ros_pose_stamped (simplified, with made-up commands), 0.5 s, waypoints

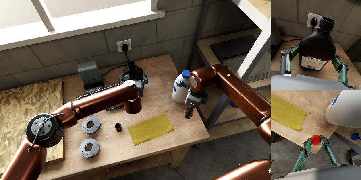R 451 -520 94, 0 0 -100, 76 -65 0, 38. L 732 -302 113, 89 -18 -42, -20 -98 0, 111. Camera 100 -217 904, 56 -8 -82, -23 -97 -7
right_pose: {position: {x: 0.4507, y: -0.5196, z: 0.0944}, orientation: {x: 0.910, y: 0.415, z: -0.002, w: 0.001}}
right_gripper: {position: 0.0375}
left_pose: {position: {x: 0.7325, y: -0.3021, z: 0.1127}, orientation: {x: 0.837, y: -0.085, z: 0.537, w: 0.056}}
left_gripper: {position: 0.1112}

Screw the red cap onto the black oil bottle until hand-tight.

right_pose: {position: {x: 0.5400, y: -0.4291, z: 0.2018}, orientation: {x: 0.755, y: 0.655, z: 0.000, w: -0.001}}
right_gripper: {position: 0.0281}
left_pose: {position: {x: 0.7332, y: -0.3024, z: 0.1121}, orientation: {x: 0.837, y: -0.085, z: 0.537, w: 0.056}}
left_gripper: {position: 0.1020}
